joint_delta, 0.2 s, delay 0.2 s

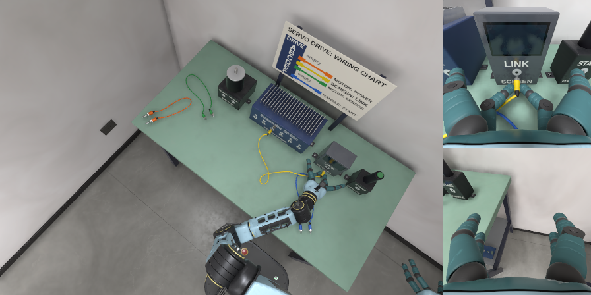R joints -19 32 28 131 53 -62 80, 480 -359 144, 83 19 -53, 22 -98 0, 112, tips 19 -66 131, 19 66 131, -19 66 131, -19 -66 131. L joints 7 10 -30 105 -31 -46 135, 594 109 72, 95 -1 -31, -2 -100 0, 112, tips 19 86 120, 19 -86 120, -19 -12 133, -19 12 133. Torso joints 725. Base. Camera 132 296 1187, 24 20 -95, 62 -78 0

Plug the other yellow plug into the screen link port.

R500500500500500499500500t500500500i500500500m500500500r500500500 L517499505479513514498500t500500500i500500500m500516493r500484493 B500500500
